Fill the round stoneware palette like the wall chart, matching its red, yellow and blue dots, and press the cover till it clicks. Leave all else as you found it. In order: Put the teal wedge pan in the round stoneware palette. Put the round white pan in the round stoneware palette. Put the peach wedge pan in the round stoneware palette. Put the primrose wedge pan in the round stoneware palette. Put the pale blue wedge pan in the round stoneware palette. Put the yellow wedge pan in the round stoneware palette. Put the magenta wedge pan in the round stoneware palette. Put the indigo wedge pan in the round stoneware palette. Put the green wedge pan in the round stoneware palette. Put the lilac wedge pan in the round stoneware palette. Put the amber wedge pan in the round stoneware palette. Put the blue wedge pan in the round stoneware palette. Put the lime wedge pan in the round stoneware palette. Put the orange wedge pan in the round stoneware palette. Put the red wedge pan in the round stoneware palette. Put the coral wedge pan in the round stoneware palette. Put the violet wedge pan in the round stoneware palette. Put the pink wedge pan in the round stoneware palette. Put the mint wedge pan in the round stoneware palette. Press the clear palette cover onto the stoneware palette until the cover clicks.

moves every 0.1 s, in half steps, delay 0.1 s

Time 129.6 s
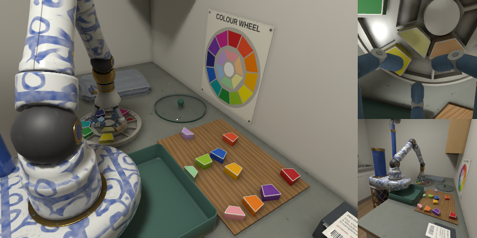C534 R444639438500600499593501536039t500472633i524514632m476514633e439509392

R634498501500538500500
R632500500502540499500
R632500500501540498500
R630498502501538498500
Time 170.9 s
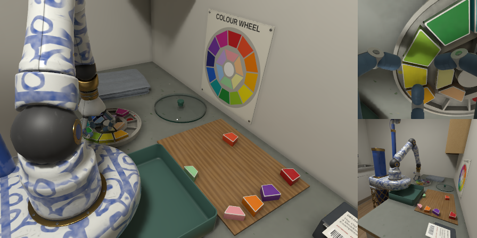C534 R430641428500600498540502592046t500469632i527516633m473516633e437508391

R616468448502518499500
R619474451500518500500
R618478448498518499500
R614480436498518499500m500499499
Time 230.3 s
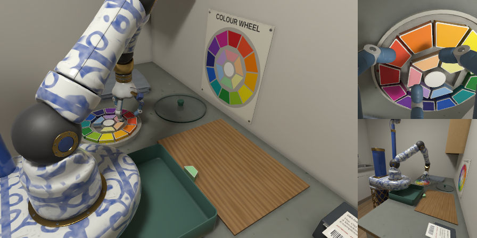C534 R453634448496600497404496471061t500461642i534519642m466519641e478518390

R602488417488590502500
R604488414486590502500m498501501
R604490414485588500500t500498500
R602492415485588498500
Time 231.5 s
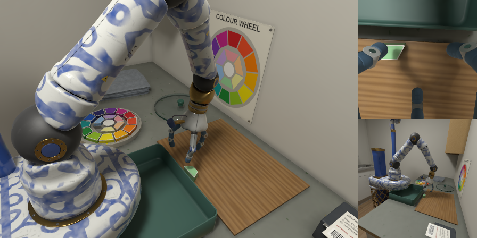C534 R512636397482598489495510599084t500450646i543525646m456525647e494510363

hold
R500500500500500500500
hold
R498502501
R496514499
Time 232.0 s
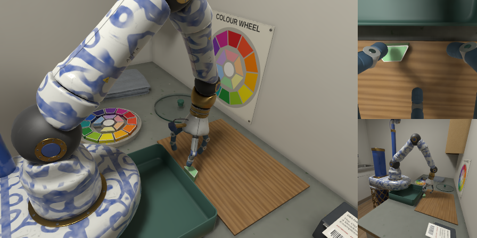C534 R513638396482598488497511599084t500450646i543525646m456525647e495511364

R495526497
R494532495
R494530495
R495524497
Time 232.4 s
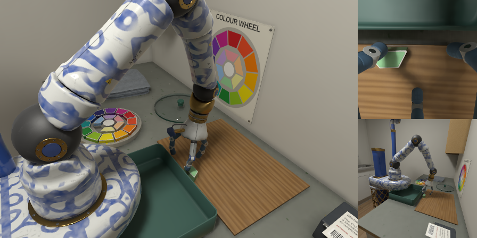C534 R512643395482598488497511599084t500450646i543525646m456525647e497514366

R498516499
R499510498
R502506499
R508504506
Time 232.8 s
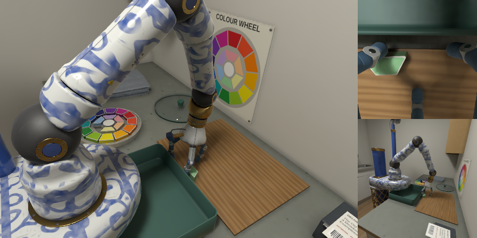C534 R511646395482598488497511599084t500450646i543525646m456525647e498516367

R514500511
R519500513
R523500514
R526500517
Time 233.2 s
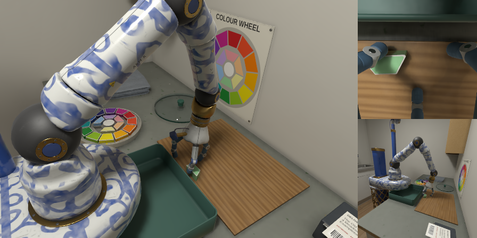C534 R514647397482598488497511599085t500450646i543525646m456525647e499517368

R524500518
R522498516
R518500511
R513500509
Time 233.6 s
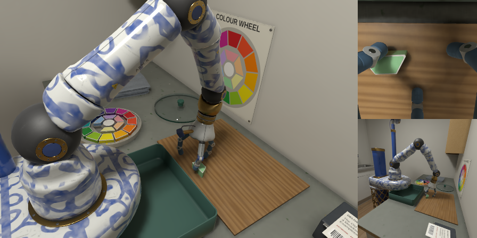C534 R519647401482598488497511599085t500450646i543525646m456525647e501520369

R507498504
R500488500
R497476497t500503500i497499500m502499500
R497466497t500509498i493496497m507496498
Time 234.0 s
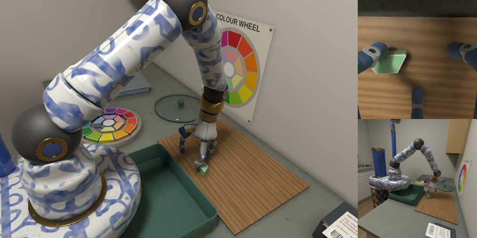C534 R520645401483598488497511599084t500450646i543525646m456525647e502520369

R498462499500502500500t500512494i490494493m510494494
R501476496501512496500t500512491i490494490m510494491
R505492490500526492500t500512489i489494489m511494488
R509502483498550488500t500511492i491495492m510494491
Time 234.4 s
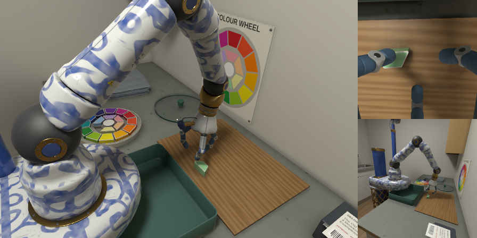C534 R520640400484598490503511599058t500463639i532518639m467519640e498516367

R515504479499572482500t500505500i498499501m502499501
R515504474501582481500t500494504i500500498m500500498
R515504473502582480500t500496501i498498499m502499498
R513504475504572484500t500500496i498499497m502499496
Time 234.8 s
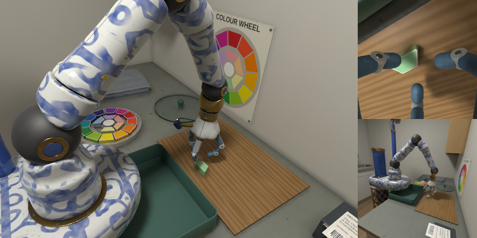C534 R523640396492600496553508585048t500467638i527516634m472516635e494512367

R511504480505562488500t500505495i497498499m503499499
R508502485504542493500t500505497m502499500
R505502490503526495500
hold
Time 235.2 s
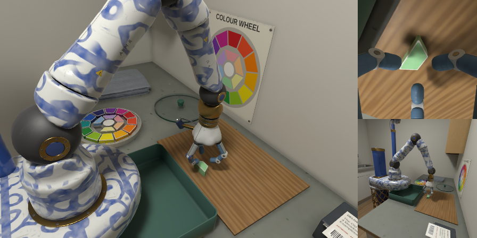C534 R526641392499600500582501558041t500471633i524514633m475515633e491509367

Rt500501500
Rt500501500
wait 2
R498520501
R498536501
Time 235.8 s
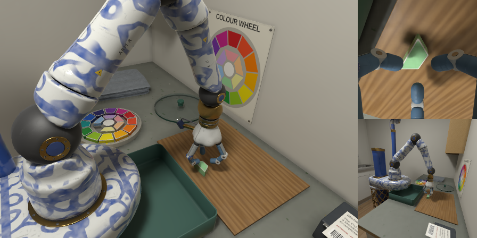C534 R526641392500600500583500555039t500472633i524514632m476514633e491509367

R500534500
R500520500t500503500i498499500m503498500
R500510500t500505500i496498500m504497500
Rm505497500
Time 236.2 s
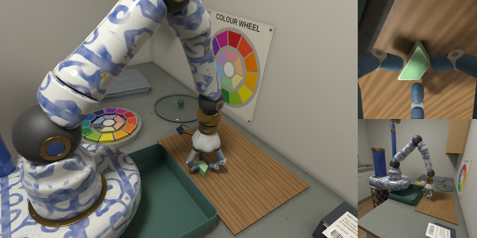C534 R526648392500600500583500555038t500473633i523513632m476514633e494513370

R500502500t500504500i496498500m505497500
Rt500503500i496498500m505497500
Rt500498500i499499500m501499499
Rt500500498i496498497m504498497
Rt500501498i495497497m505497496
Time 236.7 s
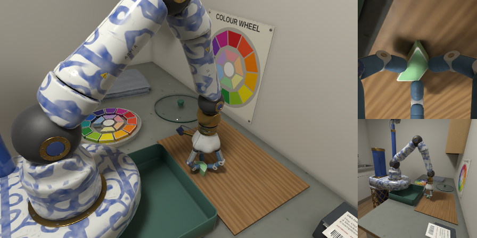C534 R526648392500600500583500555030t500477633i520512633m480511634e494514370

R500500500m505498497
R500496500
R500490500t500503499
R500478500i496498498m504498498
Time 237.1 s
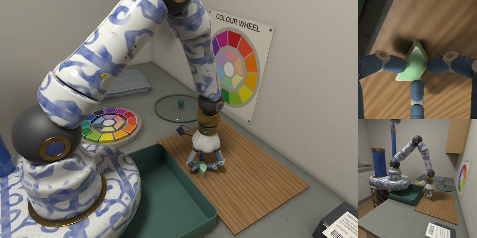C534 R526648392500600500583500555029t500476632i519511632m481511632e494513370

R500468500t500504498
R500462500i495497497m505497498
R500462500
R499474498
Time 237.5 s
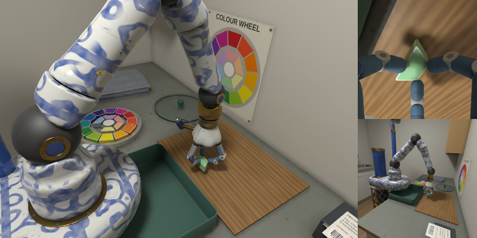C534 R526641392500600501583500555029t500477632i519511632m481511632e491510368

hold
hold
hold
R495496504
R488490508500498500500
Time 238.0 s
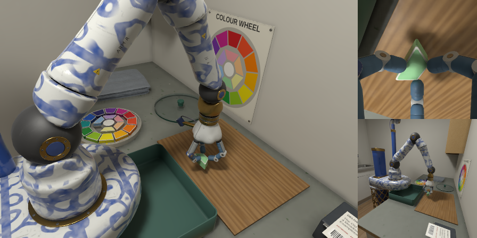C534 R526639392500600500583500555029t500477632i519511632m481511632e490508366

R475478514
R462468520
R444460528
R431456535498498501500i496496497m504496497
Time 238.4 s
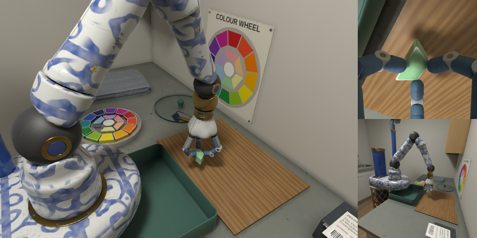C534 R521635395500600501583500556029t500477632i519511632m481511632e485504367

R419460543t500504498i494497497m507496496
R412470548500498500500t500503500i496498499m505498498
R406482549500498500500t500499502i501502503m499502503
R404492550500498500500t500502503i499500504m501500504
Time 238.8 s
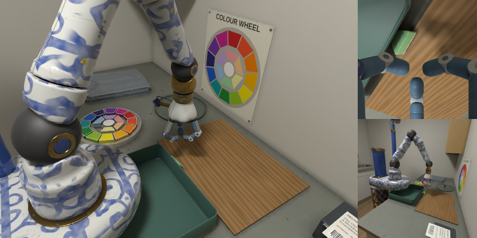C534 R505627404501600500582499557017t500481630i514507629m487507629e472498368

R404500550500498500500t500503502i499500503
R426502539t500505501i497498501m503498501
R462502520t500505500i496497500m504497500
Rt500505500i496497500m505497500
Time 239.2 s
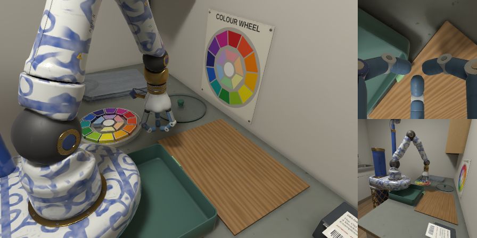C534 R486626414502600500581499558014t500484633i513507633m488507633e463497372

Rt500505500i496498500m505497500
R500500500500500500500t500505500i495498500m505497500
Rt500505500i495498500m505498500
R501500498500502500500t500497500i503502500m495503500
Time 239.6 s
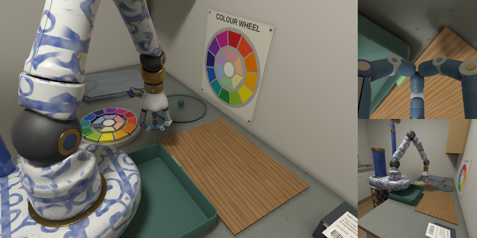C534 R485626415501600500581499558002t500490633i508505633m493504633e462497372

R508500493500512500500t500490500i509505499m490506499
R519502488500526500500t500484501i514508499m485509499
R537506476500548500500t500482500i516509500m483510500
R550508466500564500500t500484503i517510505m483510505
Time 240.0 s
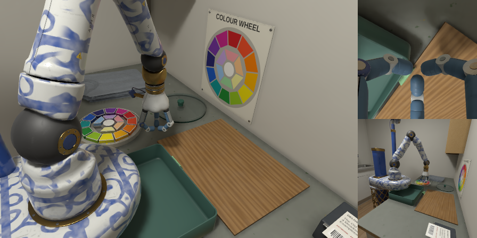C534 R486626413501600500586499550018t500482633i514508632m486508633e463497372

R555508462502572499500t500486507i517510511m483510511
R554508463502574499500t500484512i514508511m486508511
R555510462500574500500t500484510i515508509m486508509
R554512465500570500500
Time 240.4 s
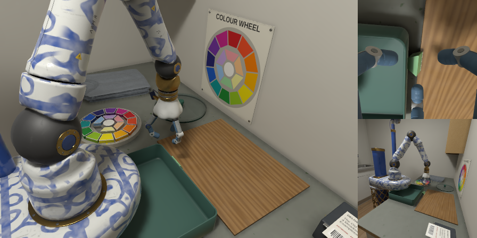C534 R496628407501600500600499510057t500465638i532518640m468519640e466498372

R545514470500560500500m494503502
R535514477500548500500
R523514485500532500500t500498500
R514510492499516498500
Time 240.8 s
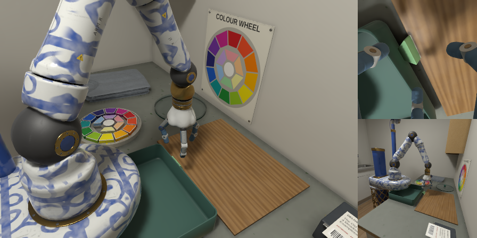C534 R507631399500600500591500459083t500451647i544525646m457525646e470500373

R505504496499506498500
hold
R499500498500500500500
hold
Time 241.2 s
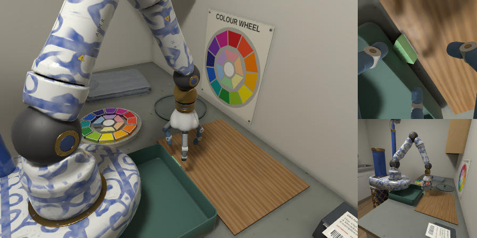C534 R509632398501600500588499452084t500450647i544525646m456525646e471501374

R499500502
R494500516497500505500
R491504532495500510500
R487516546491500513500
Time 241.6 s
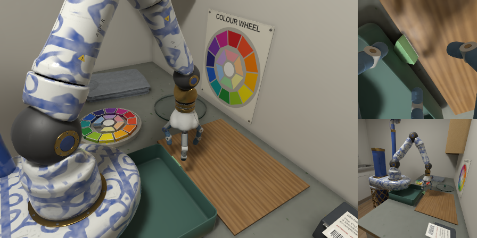C534 R508633399499600499588500452084t500450647i544525646m456525646e471502375

R484524551492500515500
R487522539493500512500
R490518524496500507500
R490524507
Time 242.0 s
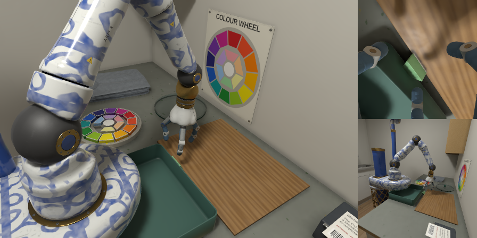C534 R505636408490599493587506452084t500450647i544525646m456525646e474508383

R489532497
R492532494
R494528495
R497518497
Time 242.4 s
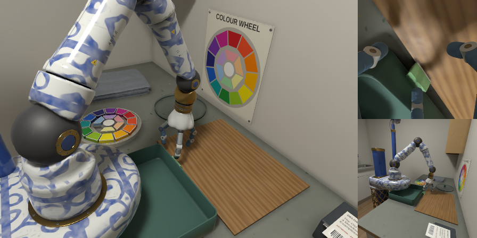C534 R503642409488599493587507451084t500450647i544525646m456525646e475512386

R500508500
hold
R502504499
R504504501m501501501
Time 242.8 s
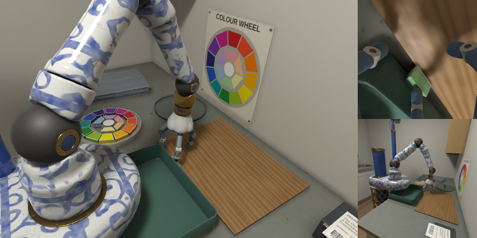C534 R503645409489599492587506451085t500450647i544525646m456525646e476513387

R505502503
R507502504
R507502504
R507502504m503501501
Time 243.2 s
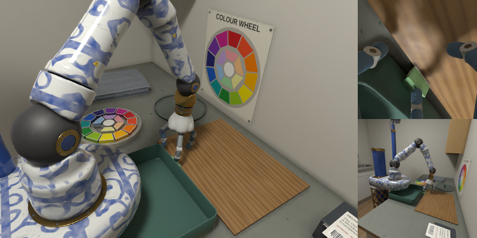C534 R504645409488599492587506451085t500450647i544525646m455525646e476514387

R508502506
R510502505m504501501
R509502503m504501501
R507500504m501500500
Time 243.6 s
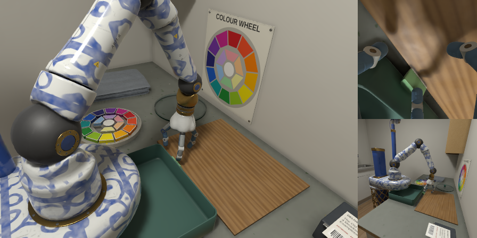C534 R505645410488599492587506451085t500450647i544525646m456526647e477515388

R507498504m499499499
R507500504
R505502503
R505504503
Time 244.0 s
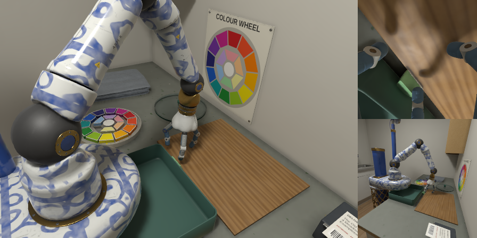C534 R507645411489599493587507451084t500450647i544525646m457525647e478515388

R505504503
R505504503
R503504503
R503504503
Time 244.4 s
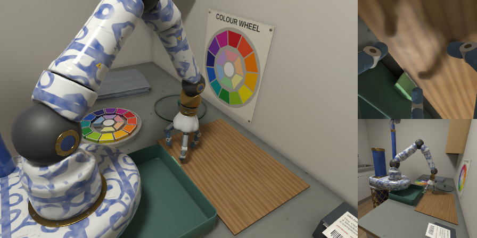C534 R508646412488599493587507451084t500450647i544525646m457525646e479516388

R503504503
R502504501
R502500501
R502484499
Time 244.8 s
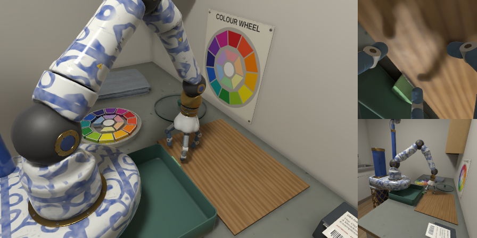C534 R509647412489599493587507451084t500450647i544525646m457525646e479517389

R500468500
R500458500
R499462498
R500476500
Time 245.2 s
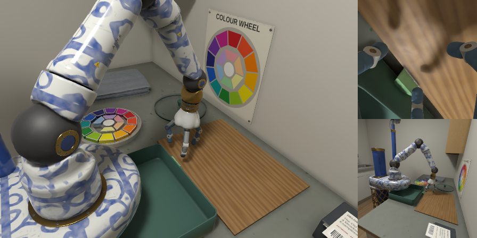C534 R509641412489599493587507451084t500450647i544525646m457525646e477514387

R500492500
hold
hold
R482510489
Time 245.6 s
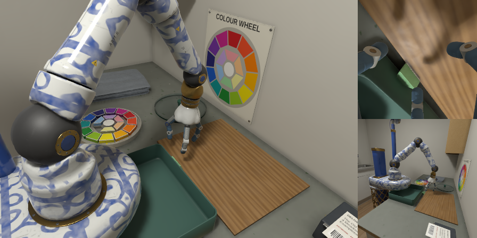C534 R509639412489599493587507451084t500450647i544525646m457525646e476512386

R466522479
R466526479
R479524485
R489520493
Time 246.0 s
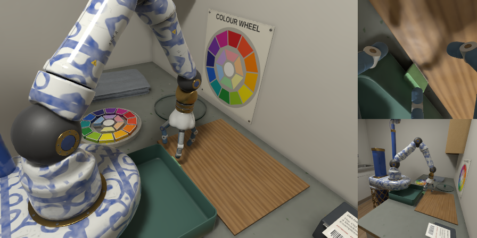C534 R504642409489599493587506451084t500450647i544525646m457525646e476512386

R497516497
hold
R502506501m501501501
R503504503m502502501
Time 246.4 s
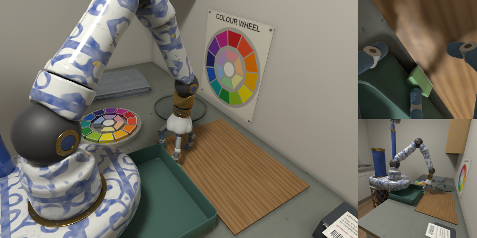C534 R502645408489599492587506451085t500450647i544525646m454524646e476513387

R506504505m503502501
R507502504m504502501
R507502504m506503501
R507502504m507503501
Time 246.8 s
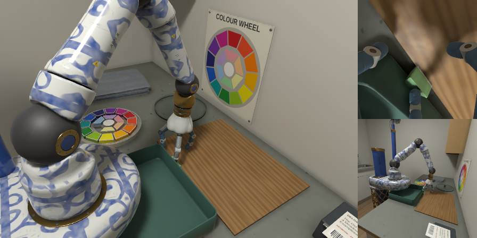C534 R503645409488599492587506451086t500450647i544525646m452523646e476514387

R507504504m508503501
R507504504m508504501
R505504503m509504501
Rm510504501
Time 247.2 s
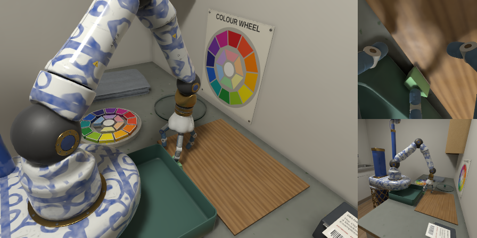C534 R504645409488599491587506451086t500450647i544525646m453524646e476514388

Rm508504501
hold
R505506503
R507506504
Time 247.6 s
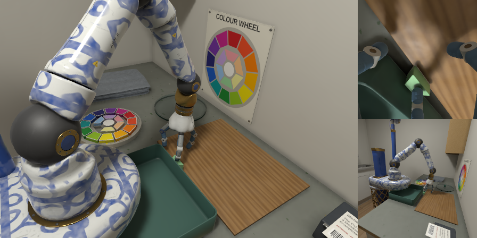C534 R504645409489599491587506451085t500450647i544525646m456526647e476514388

R510504505
R510506505
R510504505
R509504508m505501500
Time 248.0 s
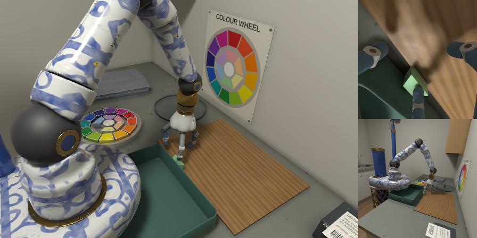C534 R505644410489599491587506451084t500450647i544525646m457527647e477515388

R509504508m504500500
R510504505
R510504505m502499500
R510504505m500499500
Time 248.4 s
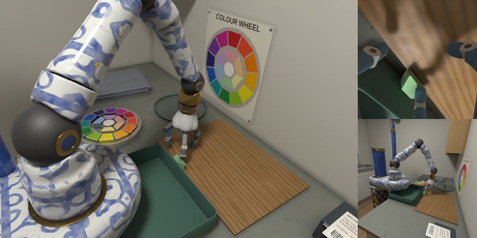C534 R507645411489599492587506451083t500450647i544525646m461528647e478516388

R508504506m499500500
R508502506m496498500
R508502506m495498500
R507502504
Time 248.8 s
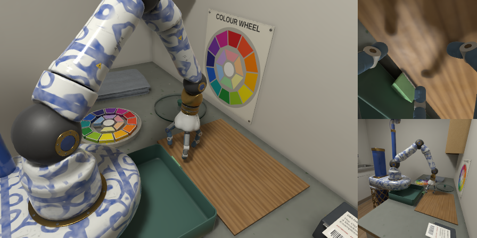C534 R509646412488599493587507451083t500450647i544525646m461527647e479517389

R507502504m497499500
R506502505
R507498504
R510492505
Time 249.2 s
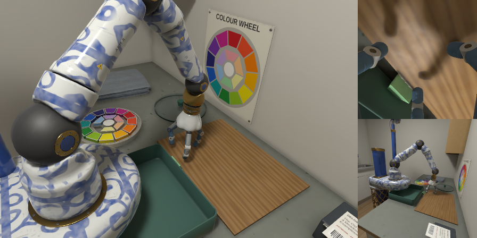C534 R511646413489599493587507451084t500450647i544525646m457525647e480518389

R511482507
R508474506
R505466503
R502464501
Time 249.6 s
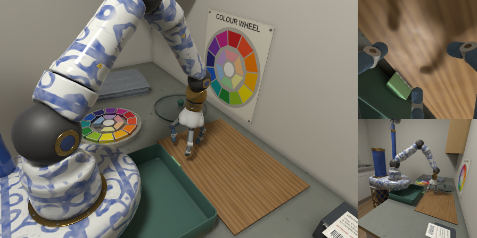C534 R513643415489599493587507451084t500450647i544525646m457525647e479517388

R500476500
hold
hold
hold
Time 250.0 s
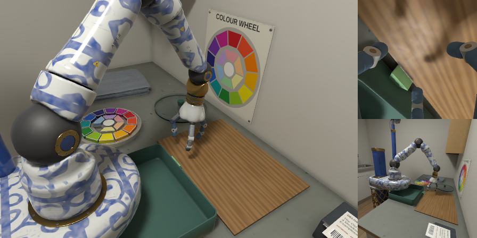C534 R513638415489599493587507451084t500450647i544525646m457525647e478514387

R487502458501500498500
R478504421503500497500
R478514421503500497500
R484530446
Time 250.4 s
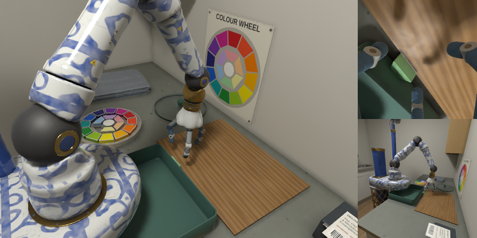C534 R510638405490599495587506451084t500450647i544525646m457525647e477510383

R487538472
R492534486
R494526495
R496522501
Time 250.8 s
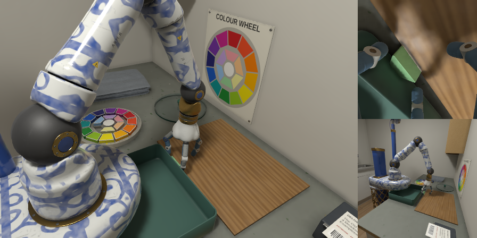C534 R508646399491599494587506452084t500450647i544525646m456525647e480511382

R495512504
R494504508
R490498516
R487498521
